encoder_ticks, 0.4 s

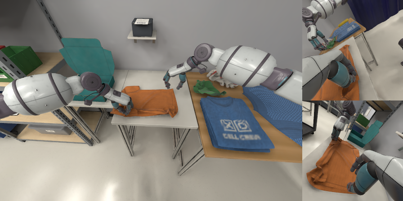R joints 101 48 -78 93 100 -59 -38, 761 -142 114, 1 0 -100, 25 97 1, 40, tips 21 28 153, 30 88 155, 5 89 154. L joints 94 59 -81 112 98 -53 -42, 611 157 45, 1 0 -100, -8 100 0, 0, tips 20 -53 151, 30 -67 154, 6 -67 153. Torso joints 432. Base. Head 0 48. Camera 217 0 584, 67 0 -74, 0 -100 0
3195,2591,1166,3107,3185,1379,1621,40,21,28,153,30,88,155,5,89,154,3112,2718,1127,3321,3157,1442,1575,0,20,-53,151,30,-67,154,6,-67,153,432,0,0,2048,2048,2595

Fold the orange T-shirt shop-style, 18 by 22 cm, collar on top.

3195,2592,1166,3107,3185,1379,1621,40,21,28,153,30,89,155,5,89,154,3115,2706,1132,3300,3164,1434,1567,0,24,-74,142,29,-52,147,6,-60,150,432,0,0,2048,2048,2595
